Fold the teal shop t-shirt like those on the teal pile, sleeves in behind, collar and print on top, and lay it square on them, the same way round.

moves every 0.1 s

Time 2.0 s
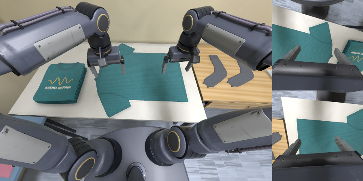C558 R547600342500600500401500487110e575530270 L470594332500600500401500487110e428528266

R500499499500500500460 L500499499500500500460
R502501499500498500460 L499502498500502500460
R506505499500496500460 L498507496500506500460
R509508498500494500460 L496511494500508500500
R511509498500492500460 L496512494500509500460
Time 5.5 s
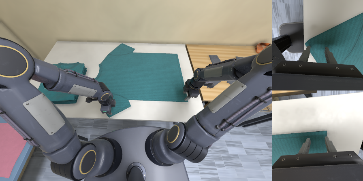C558 R584665341499600500497500400046e585542296 L458665316500600500504500600046e428538291

R500500499500500499500
hold
hold
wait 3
R499498498 L499499499
hold
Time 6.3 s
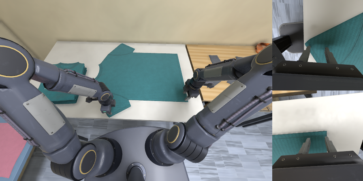C558 R584664341500600500497500400046e585541296 L458664316500600500504500600046e428538291

hold
L499500499
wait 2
R500502499 L500502499
R500504499 L500504499
R500506499 L500506499
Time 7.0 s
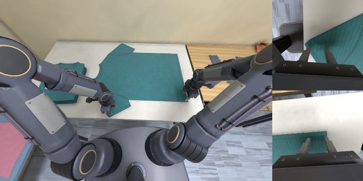C558 R584666341500600500497500400046e585542297 L458666316500600500503500600046e429538292

R500506499 L499507499
R500507499 L499508499
R499507500 L500507499
R499506499 L500506499
R499504499 L500504499
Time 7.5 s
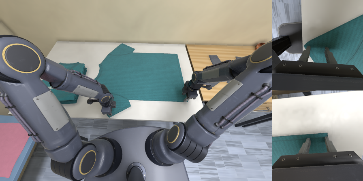C558 R584669341500600500496500400046e586544300 L458669316500600500504500600046e431540296

L500504499
hold
hold
R499503500499500501494 L500504500500500500493
R499503501499500501490 L500504501500500500490
R500503502500500500500 L500503502
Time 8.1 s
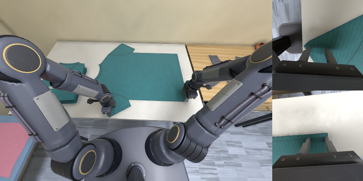C558 R584669342500600500496500400042e586544301 L458669317500600500503500600046e431540297

R500503502500500500490 L500503503
R499503501499500500493 L500503503500500500490
R499502502499500500490 L500503503500500500490
R499502501 L500503503
R499503501500500500494 L499503502500500500493
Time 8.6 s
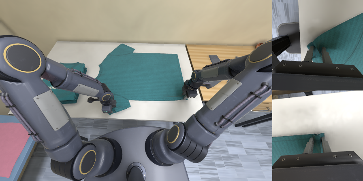C558 R585669344500600500496500400020e586544301 L459669318500600500504500600021e431541297

R499503502 L499503502
R499502501500500501495 L499503502500500500495
R499502502 L499503503
R500503502499499500495 L499503502501500500495
R500503502 L499503503
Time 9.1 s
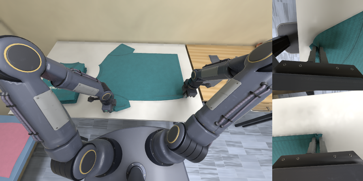C558 R585669345500600500497500400010e586545302 L459669320500600500504500600011e430541297

R500503502500500500497 L499503503500500500497
R499503502 L500503503
R499503502 L500503502500500500495
R500503502 L500503502
hold
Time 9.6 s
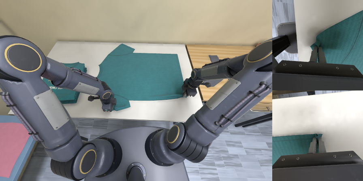C558 R585669346500600500496500400006e586545302 L459669321500600500504500600004e430541298

L499503501
hold
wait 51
R500498501 L500493501
R499493501 L500483502
R499491500500500500495 L500477502
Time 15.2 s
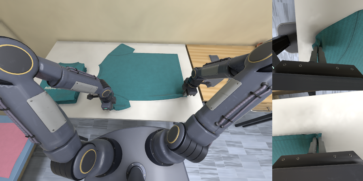C558 R584667346500600500496500400005e586545301 L459664321500600500504500600003e428540294

R500490500 L499476502
R500491501 L499475505
R499490502 L500473508
R499490504 L500473510
R500490504 L500472513
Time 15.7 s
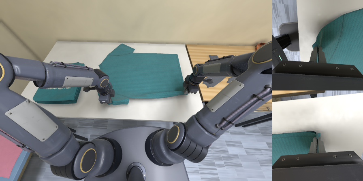C558 R584662348500600500496500400003e585543299 L459650326500600500504500600003e423536284

R500490505499500500500 L501472517
R500490506498500500500 L501472520
R500491508497500500500 L500474524
R500491509495500500500 L500474528
R500492510494500500500 L501476531
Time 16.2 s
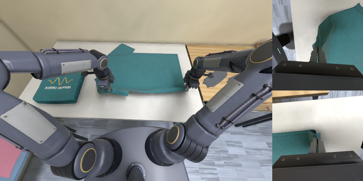C558 R585657352500600493496493400003e584543300 L459635339500600500504500600003e423535283

R500493510494500500500 L501479533
R500494511495500500500 L501483536
R500495511495500500500 L501487538
R501496512494500500500 L501490541
R501498513493500500500 L501494542
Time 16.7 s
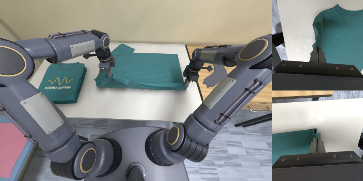C558 R585655359499598482496482402003e584547307 L460627361500600499504501600003e426540294

R500500513494500500500 L501499542
R500501512494500500500 L501503541
R500501511494500500500 L501508540
R500502511494500500500 L501512538
R500504510494500500500 L501515535
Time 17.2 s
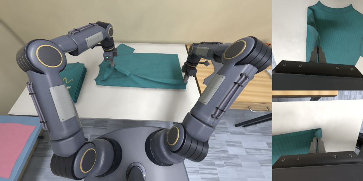C558 R585656366499596471496471404003e583555316 L461631383500600499504501600003e432553311

R500505509494500500500 L501518533
R500506507495500500500 L500521529
R500506506495500500500 L500523526
R499506505495500500500 L500524522
R499507505495500500500 L500525519
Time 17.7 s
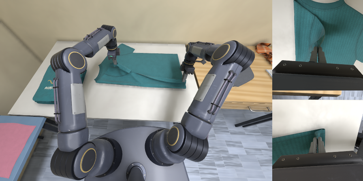C558 R585660370499592461496461408003e582564325 L461644398500600499504501600003e439569323

R499507504495500500500 L500526516
R500506502496500500500 L500525513
R500506501496500500500 L499524509
R500506501496500500500 L499523506
R499505500496500500500 L499522504
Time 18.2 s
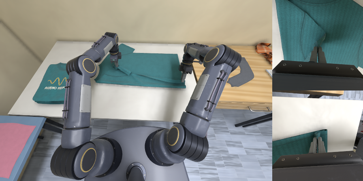C558 R586664372498589454497454411003e581572330 L461658405500600500504500600003e443582329

R499505499497500500500 L499521503
R499504499497500500500 L500518501
R500504499497500500500 L500516499
L499508499
L499502499
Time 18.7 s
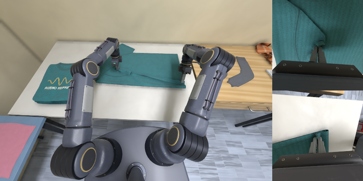C558 R586666372498587450497450413003e580576333 L461666406500600500504500600003e443588331

hold
hold
hold
L499500498
L499500497
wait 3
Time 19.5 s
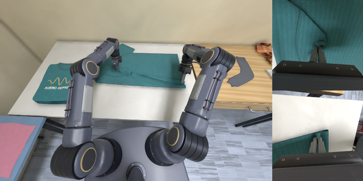C558 R586666372498587450497450413003e580576333 L461666405500600500504500600003e443588331

R499499500 L500499498500500500510
R499499502500500500511 L500499499500500500521
R499499504
R499498505500500500517 L499500500500500500527
R499498505 L499500502
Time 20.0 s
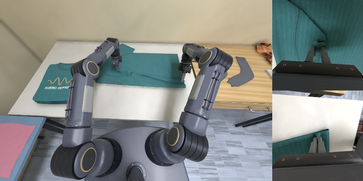C558 R586666374498587450497450413008e579578334 L461666406500600500504500600028e443588331

R500498507500500500521 L500499503500500500513
R500498511 L500498504
R500498514501500500506 L500497505500500500506
R500498516503500500500 L500496505
R500496516506500500510 L499495504501500500506
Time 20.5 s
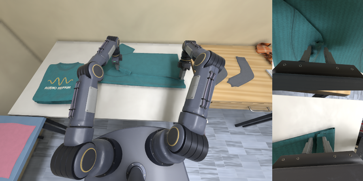C558 R586665382498588452497452412037e577583337 L462665409500600500504500600046e447594332

R500493515508500499500 L499492502
R500489512510500499510 L499489499500500500504
R499485507512500500500 L499485495
R499480502514500500500 L499482492
R499478495514500499500 L499479489
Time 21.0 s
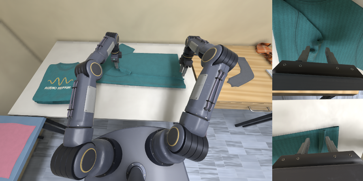C558 R586658386499596473497473404050e579573331 L462658408500600500504500600050e447590332

R499480491513500499500 L499481487
R499487492508500500500 L499487490
hold
hold
hold
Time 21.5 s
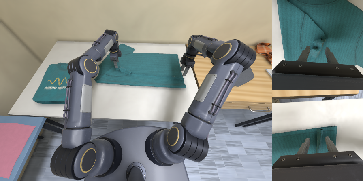C558 R586654384499598482496482402050e581562324 L462654405500600500504500600050e444583329

hold
hold
hold
R499498498
hold
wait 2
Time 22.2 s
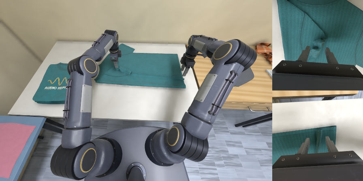C558 R586653384499598482497482402050e581562324 L462654405500600500504500600050e444583330

R499499498502500500470 L496499496500500500470
R498499495504500499500 L493499492
R498498490505500499500 L487498488
R498498486505500500500 L482498484
R498498482505500500500 L477499478
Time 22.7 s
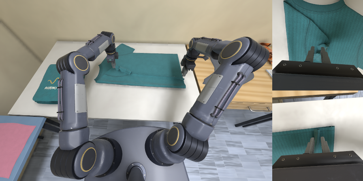C558 R585653379499599489496489401020e582557318 L456653400500600500504500600020e438576327

R497500479504500500500 L474499474
R497502477504500500500 L470500471
R497506477505500500500 L467502469
R497512481505500500500 L468505470
R498518486504500500500 L470509472
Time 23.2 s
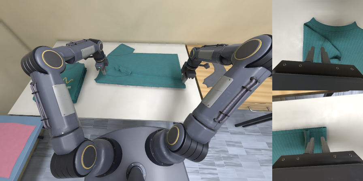C558 R584658369499600498497498400020e584549310 L439655384500600500504500600020e424563317

R499522491503500500500 L475516476
R500521495 L482522482
R500518498 L490525489
R500515499 L495524495
R500510499 L498517498
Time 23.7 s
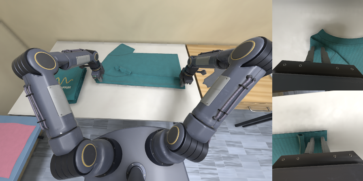C558 R584668367499600499497499400020e585553312 L432668378500600500504500600020e418563314

R500505499 L500510499
R499502499 L500505499
hold
hold
hold
R499502495 L500503495
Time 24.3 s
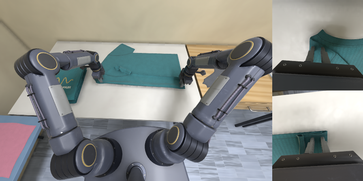C558 R584669368500600500497500400020e585553313 L432669378500600500504500600020e418565316

R499502491500500500500 L500503490
R500502487 L499503486
R500502485 L499503484
R499502485 L499503484
R499502484 L499503483
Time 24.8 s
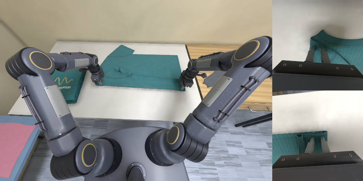C558 R584669362500600501497501400020e585551310 L432669372500600500504500600020e417561313

R500502485 L499503485
R500502488 L499503487
R500502492
hold
L500503497
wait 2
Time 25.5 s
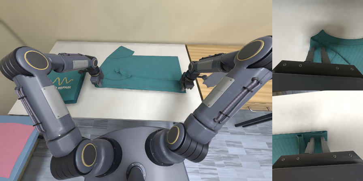C558 R584669359500600501497501400021e585549308 L432669368500600500504500600020e416559310

hold
hold
R499502491 L499503491
R499502485 L499503485
R499502481 L499503480
R499502480 L499503478
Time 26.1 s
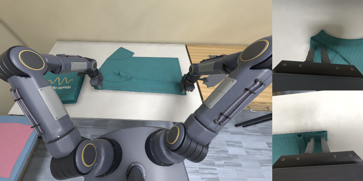C558 R583669353500600501496501400021e585548306 L432669363500600501504499600020e415557308

R499502478 L498503475
R499502475 L498503473
R499502473 L498503471
R499502471 L499503470
R499502471 L499503469
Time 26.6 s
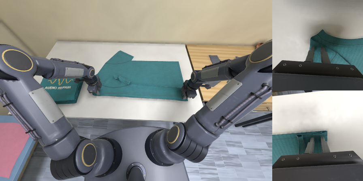C558 R583669341500600501497501400020e585544300 L431669349500600501504499600020e414551302

R499501470 L498503468
R499502470 L498503467
R499502470 L499503467
R499501470 L499503468
R499502471 L498503469
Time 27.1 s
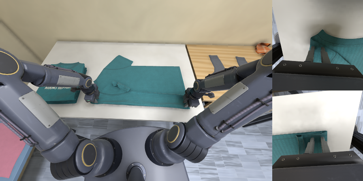C558 R582669326500600501496501400021e584540293 L431669333500600501504499600020e414545294

R499502473 L499503470
R498501475 L499503473
R499502476 L499503474
R499502478 L499503476
R499501480 L498503479
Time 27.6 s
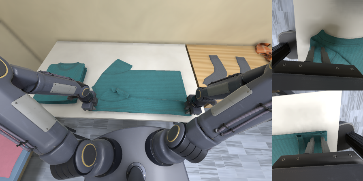C558 R582669315500600501497501400021e583537287 L430669321500600500504500600020e414541288

R499501484 L499503482
R499502490 L499503489
hold
R500501497
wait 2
R500499497 L500500497
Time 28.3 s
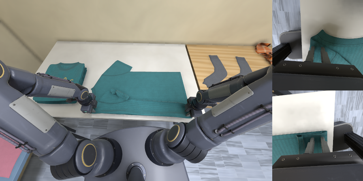C558 R582669312500600501497501400021e583536285 L430669318500600500504500600020e414540286

R500496498 L500496497
R500490500 L500491500
R500485503500500500520 L501485504500500500520
R500482509 L504480511
R501480516 L506479518
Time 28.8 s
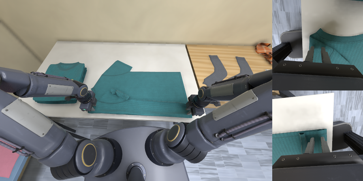C558 R582663314500600500496500400021e581534279 L431662320500600500504500600030e414538281

R501482524 L509483526
R500486531 L511487532
R500491537 L513491538
R501494541 L514494542
R501497544 L515496545
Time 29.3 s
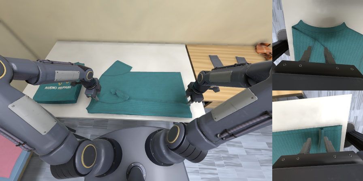C558 R582656332499600500497500400041e581535284 L437656339500600500504500600040e416541289

R501499545 L515497547
R501501545 L515499548
R501502547 L515500549
R501502547 L514501548
R502502546 L515501548
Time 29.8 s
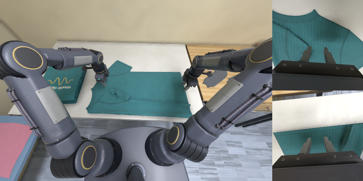C558 R583657357499600499496499400041e583543301 L445655366500600499504501600040e422551306

R501503544 L514501547
R501504542 L513501544
R501503539 L512501540
R501502535 L510501537
R501502530 L509501532
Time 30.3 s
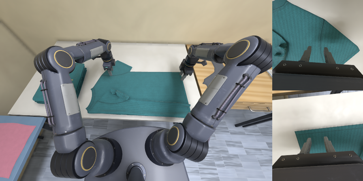C558 R584659380499600499497499400041e583555316 L453656389500600499504501600040e431566321

R501502527 L508501529
R500502522 L506500523
R500501517 L505500517
R500500511 L503500512
R500499506 L502500507
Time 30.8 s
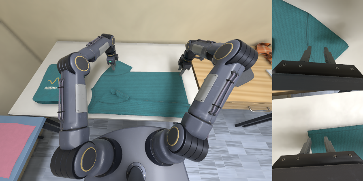C558 R584660392499600500496500400041e582562323 L456657401500600500504500600040e438578327

R499499502 L500499502
hold
hold
L499500499
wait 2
R498499500 L498499499
